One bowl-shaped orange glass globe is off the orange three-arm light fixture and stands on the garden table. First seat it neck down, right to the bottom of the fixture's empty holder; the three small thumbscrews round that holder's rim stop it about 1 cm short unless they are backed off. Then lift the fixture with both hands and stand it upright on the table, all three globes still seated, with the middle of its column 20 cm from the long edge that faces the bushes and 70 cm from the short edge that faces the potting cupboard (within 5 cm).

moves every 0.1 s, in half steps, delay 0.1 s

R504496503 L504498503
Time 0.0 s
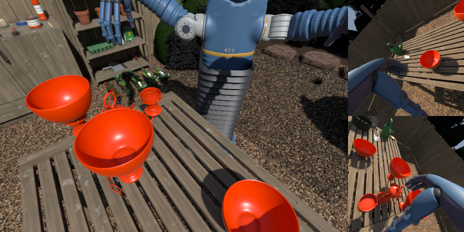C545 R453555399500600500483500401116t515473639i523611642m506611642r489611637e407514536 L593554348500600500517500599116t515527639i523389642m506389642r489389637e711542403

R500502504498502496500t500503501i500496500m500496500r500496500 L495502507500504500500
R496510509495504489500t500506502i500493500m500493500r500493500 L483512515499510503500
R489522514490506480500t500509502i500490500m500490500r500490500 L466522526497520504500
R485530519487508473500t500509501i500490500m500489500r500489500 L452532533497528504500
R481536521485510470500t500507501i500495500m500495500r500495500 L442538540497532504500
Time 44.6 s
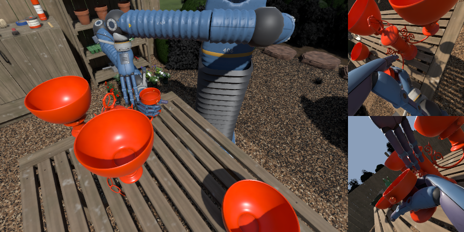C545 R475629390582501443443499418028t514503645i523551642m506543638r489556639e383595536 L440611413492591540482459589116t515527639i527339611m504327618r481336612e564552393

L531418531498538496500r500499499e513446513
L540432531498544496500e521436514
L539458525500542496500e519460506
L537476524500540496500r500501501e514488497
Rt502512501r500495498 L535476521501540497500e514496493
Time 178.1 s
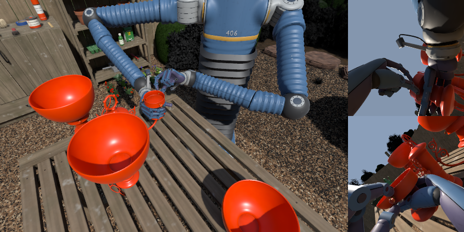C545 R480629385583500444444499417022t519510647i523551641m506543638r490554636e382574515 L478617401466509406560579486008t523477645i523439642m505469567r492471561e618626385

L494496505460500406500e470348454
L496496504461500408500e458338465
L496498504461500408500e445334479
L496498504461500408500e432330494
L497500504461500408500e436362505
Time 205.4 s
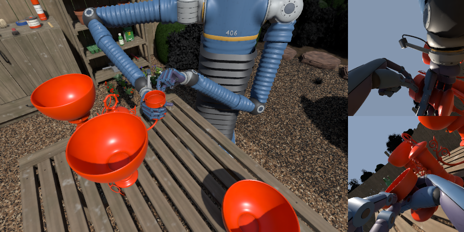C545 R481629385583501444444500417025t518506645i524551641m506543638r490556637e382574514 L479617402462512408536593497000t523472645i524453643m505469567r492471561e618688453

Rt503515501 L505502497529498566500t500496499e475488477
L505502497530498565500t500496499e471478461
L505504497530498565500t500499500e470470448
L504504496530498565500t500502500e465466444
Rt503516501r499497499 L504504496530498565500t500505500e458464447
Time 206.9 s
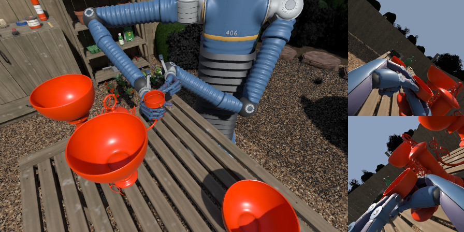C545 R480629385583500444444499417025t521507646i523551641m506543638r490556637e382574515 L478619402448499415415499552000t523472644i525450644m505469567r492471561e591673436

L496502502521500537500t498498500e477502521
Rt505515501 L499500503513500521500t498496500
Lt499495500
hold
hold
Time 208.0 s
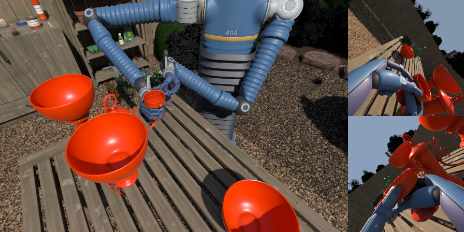C545 R480629385583500444444498417024t521507646i522551641m506543638r490556637e382574515 L477620402448497414418474550017t527487645i523440644m505469567r492471561e589673438

Li500502499
hold
Li498503498
hold
hold
L504496500491502482500e507486474
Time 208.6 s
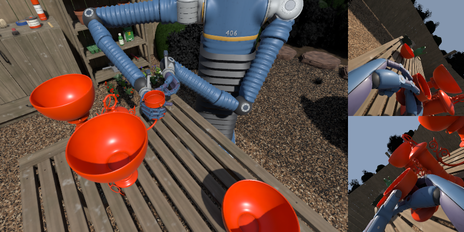C545 R480629385582500443443498418024t521507646i522551641m506543638r490555637e382575515 L477620402448497414418474550009t523478645i523439643m505469567r492471561e589673438

L507496501480504461500
L509494500471502438500e530456418
Rt505516501r500497498 L509494500462500420500e533458423
L508492498458500411500e541470439
L507494501457500410500e548486458
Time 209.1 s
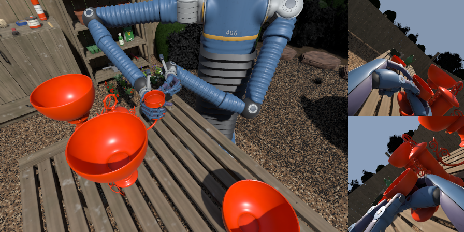C545 R480629385582500443443498418024t522507646i522551641m506543638r490555636e382574515 L478620402447504415419528551009t523478645i523439643m505469567r492471561e598665422

Rr499499500 L505490502458502411500e553488462
L504490500458502411500e555478454
L504488500455502411500e554454433
L503488501455500411500e549428415
L501490502457500410500e543414411
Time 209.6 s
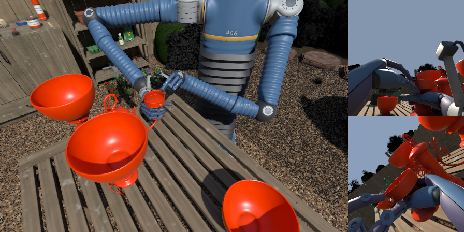C545 R480629385582500443443498418024t522508646i522551641m506543638r489555636e382575515 L479618401454511412472592527009t523478645i523439643m505469567r492471561e612656406

L500490500457502410500e538404414
L498490501457502410500e532396417
L498490501459502413500e523392426
L498492501467502429500e512404443
L498494501477500449500e504426460
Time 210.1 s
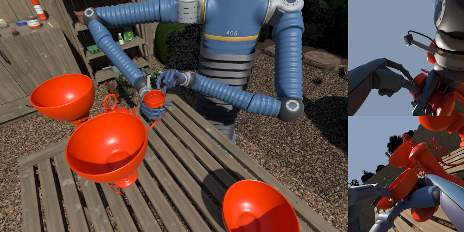C545 R480629385582500443443498418024t522508646i522551641m506543638r489555636e382574515 L479617401463510408548587490009t523478645i523439643m505469567r492471561e620630387

L499496503487500470500
L501496502
hold
hold
Lt500493500i500509500
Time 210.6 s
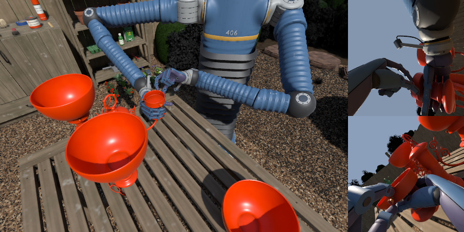C545 R480629385582500443443498418024t522508646i522551641m506543638r489555636e382574515 L479617401465509407563576484009t523478645i523439642m505469567r492471561e620624384

Li501509501
Li501509501
Li501509500
Lt500496500i499511499
Lt500495499i498509498
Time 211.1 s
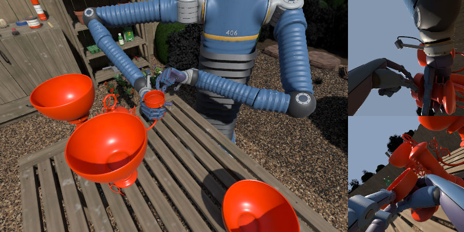C545 R480629385583500443444498418024t522508646i522551641m506543638r489555636e382574515 L479616402464509407563576483000t523472645i526449644m505469567r492471561e620624384

Lt500493499
Rt503515501 Lt500492499
hold
Lt500495500
Lt500496500
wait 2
L504498498506500513500
L505498497513500527500
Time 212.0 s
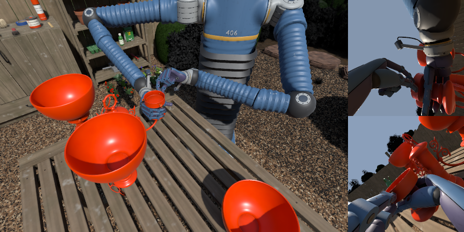C545 R480629384583500444444498417023t522509646i522551641m506543638r489556636e382574515 L479616402464509407562577484000t522471644i525450645m505469567r492471561e620624384

L505498497522498545500e492564533
L506498495527498558500t501501500
L506500495530498564500t501502500e482582554
L506500495530498564500e477576556
L504502496530498564500t501501500e471572559
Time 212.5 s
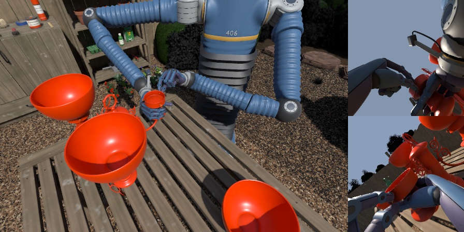C545 R480629384583500444444498417023t522509646i522551641m506543638r489556636e382574515 L479617401459513410517598506000t523473644i525451644m505469567r492471561e617644396

L505504497530498565500
L505504497530498565500t500499500e466568566
L505506497530498565500
L505506497530498564500t499499500e462556566
L504506498530498564500
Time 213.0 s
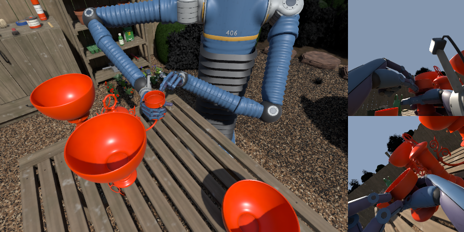C545 R480629384582500443443498418023t522509646i522551641m506543638r489556636e382574515 L479618401452511413462587532000t523472644i525450644m505469567r492471561e609661412

L502506499530498565500e457550571
L502506499530498565500t499498500
L500506500531498563500e455542576
L500506500531498563500t499496500e455524554
L498504501530498565500e455510536
